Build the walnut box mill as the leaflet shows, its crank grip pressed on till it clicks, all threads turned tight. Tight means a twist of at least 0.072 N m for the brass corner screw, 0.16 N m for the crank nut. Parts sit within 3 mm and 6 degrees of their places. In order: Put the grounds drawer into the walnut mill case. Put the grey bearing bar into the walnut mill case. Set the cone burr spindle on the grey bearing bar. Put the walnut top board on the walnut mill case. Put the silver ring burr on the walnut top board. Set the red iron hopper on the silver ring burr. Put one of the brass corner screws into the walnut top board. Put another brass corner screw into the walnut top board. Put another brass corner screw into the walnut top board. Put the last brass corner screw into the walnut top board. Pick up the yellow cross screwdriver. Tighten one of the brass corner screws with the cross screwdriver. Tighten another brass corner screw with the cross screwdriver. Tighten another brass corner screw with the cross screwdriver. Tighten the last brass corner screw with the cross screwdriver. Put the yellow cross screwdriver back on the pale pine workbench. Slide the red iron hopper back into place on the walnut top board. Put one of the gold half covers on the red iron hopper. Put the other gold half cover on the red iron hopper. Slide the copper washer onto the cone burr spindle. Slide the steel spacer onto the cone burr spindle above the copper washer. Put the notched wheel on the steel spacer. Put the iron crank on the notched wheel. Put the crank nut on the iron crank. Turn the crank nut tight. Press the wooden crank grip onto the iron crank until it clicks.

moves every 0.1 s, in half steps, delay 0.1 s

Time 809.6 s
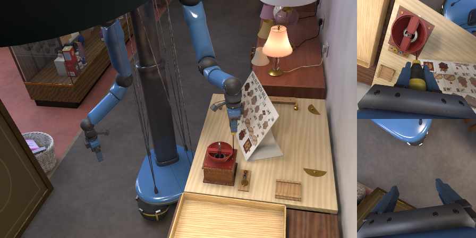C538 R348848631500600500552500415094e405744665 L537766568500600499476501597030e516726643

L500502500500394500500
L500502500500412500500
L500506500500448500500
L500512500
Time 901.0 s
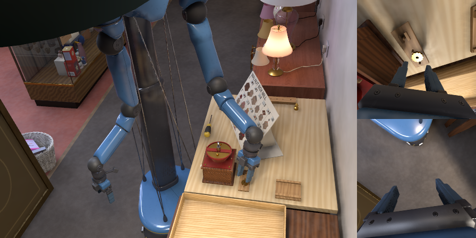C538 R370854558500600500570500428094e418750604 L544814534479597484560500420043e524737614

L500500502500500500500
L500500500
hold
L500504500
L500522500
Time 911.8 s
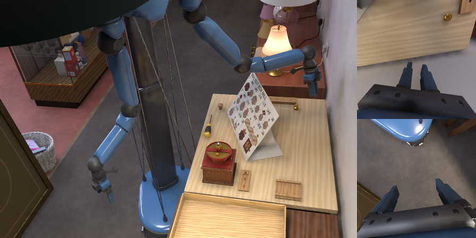C538 R370854558500600500570500428094e418750604 L651778641520597486559500580024e560732654

L493518606500484500500
L487520605500484500500
L481522605500484500500
L475522603502484500500
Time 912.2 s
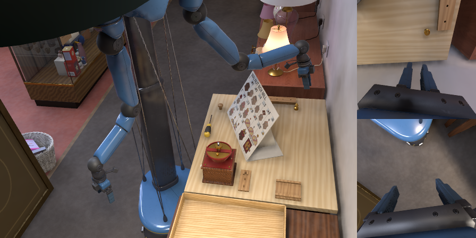C538 R370854558500600500570500428094e418750604 L649782664521597487549501587024e557734663

L469524601502486500500
L461526598500484498500
L455528594500484498500
L448532590500484500500
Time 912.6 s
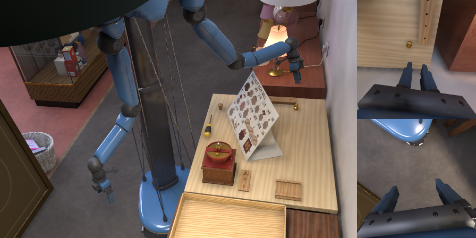C538 R370854558500600500570500428094e418750604 L641787686523597490538500592024e550737670

L442534585500484500500
L436534579502484500500
L428536571502484500500
L421540560500486500500
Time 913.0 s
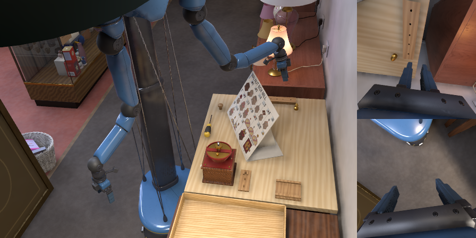C538 R370854558500600500570500428094e418750604 L628794705525597493527500596024e540741674

L415542550500486500500
L410544538500486500500
L407544523500486500500
L404544507500486500500
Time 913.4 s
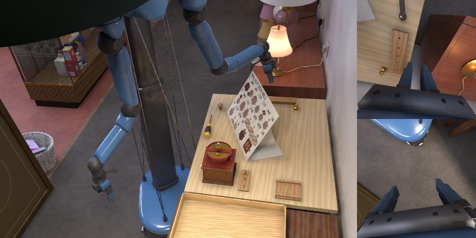C538 R370854558500600500570500428094e418750604 L609804715525597495516501599024e526746671

L404542491502488500500
L405540475502492500500
L410536464500494500500
L420528454500494502500
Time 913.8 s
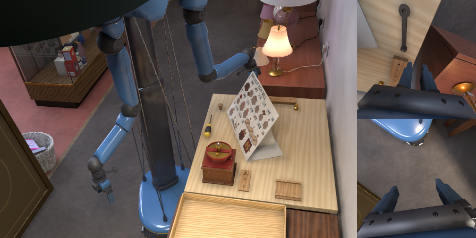C538 R370854558500600500570500428094e418750604 L587812712526596498509500600024e509750660

L436522457500496502500
L459520470
L481518485
hold
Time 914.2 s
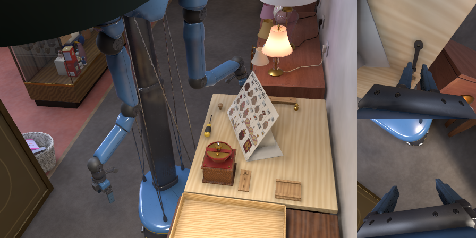C538 R370854558500600500570500428094e418750604 L575817704526597498506500600024e501750652

hold
hold
hold
L498522498
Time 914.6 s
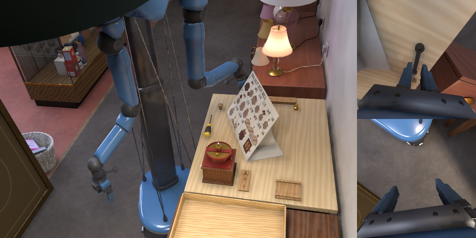C538 R370854558500600500570500428094e418750604 L575818704525597498506500600024e501750652

L498540500
L500540500
L500530500
L500516500
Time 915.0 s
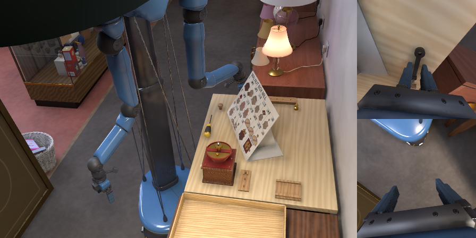C538 R370854558500600500570500428094e418750604 L575825703525597498506500600024e502750653

hold
L500502500500500500476
hold
hold
hold
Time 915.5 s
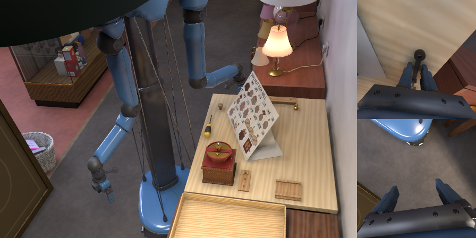C538 R370854558500600500570500428094e418750604 L575826704525597498506500600024e502750653

hold
hold
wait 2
L506492504
L515480511
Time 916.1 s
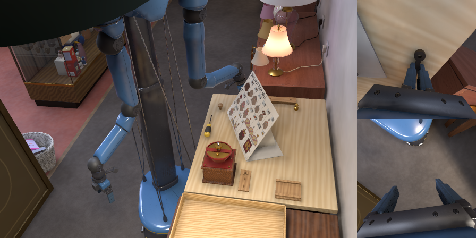C538 R370854558500600500570500428094e418750604 L575826704525597498506500600011e502750654

L531466522500502498500
L547456530502506498500
L563444529502508498500
L575434522502510498500
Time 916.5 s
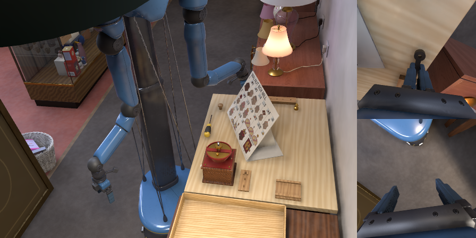C538 R370854558500600500570500428094e418750604 L583817709526597498509499600011e509750659

L582430510500512498500
L582432494500516498500
L579434478502516498500
L578436464502516498500
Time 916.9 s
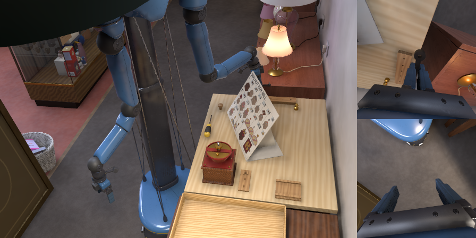C538 R370854558500600500570500428094e418750604 L601802709527596496519498598011e521748666

L574438452502518498500
L569442441500520498500
L563446431500520498500
L558450423500520496500
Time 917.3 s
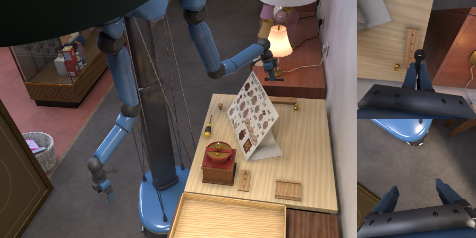C538 R370854558500600500570500428094e418750604 L617788698527596494533497594011e531746668

L552454416500518496500
L544458412500518498500
L539460408500520498500
L533462403500520498500
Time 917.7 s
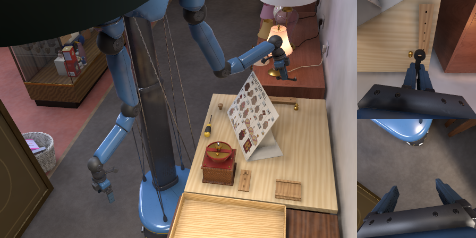C538 R370854558500600500570500428094e418750604 L628778679528596491546495589011e538744664

L527464401498518498500
L521466399498518498500
L515468399500520498500
L507470396500520498500
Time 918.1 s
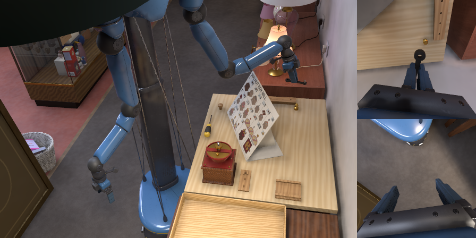C538 R370854558500600500570500428094e418750604 L634770657528595487558494581011e543742658

L501472394498518498500
L495474396498518498500
L489476395498518500500
L483476395498520500500
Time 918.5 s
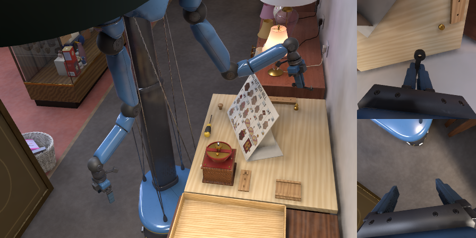C538 R370854558500600500570500428094e418750604 L633764633527595483569494572011e545741651

L477478397498520498500
L473480397498518498500
L467480398500518500500
L461482400500518500500
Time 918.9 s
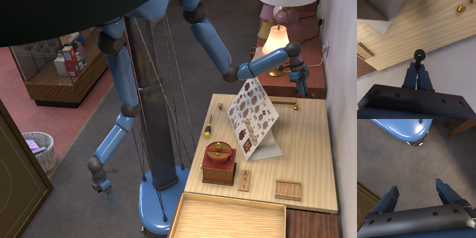C538 R370854558500600500570500428094e418750604 L628759610525595479579493561011e545740643

L455484402498518500500
L451484403496518500500
L446486407498518500500
L440486409498520500500
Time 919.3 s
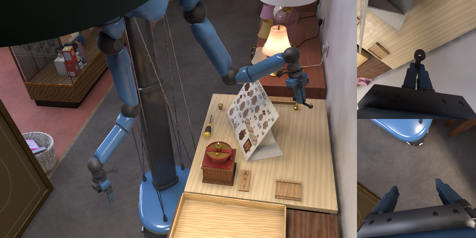C538 R370854558500600500570500428094e418750604 L618756588522594475586494550011e543739635

L436486413498520500500
L432488415498518500500
L428490418498518500500
L424492422498518500500
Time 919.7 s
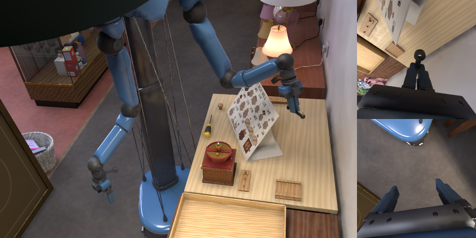C538 R370854558500600500570500428094e418750604 L603753569518594471593494537011e539739628

L419492428498518502500
L415494432500518502500
L411494438500518500500
L409496441498518500500
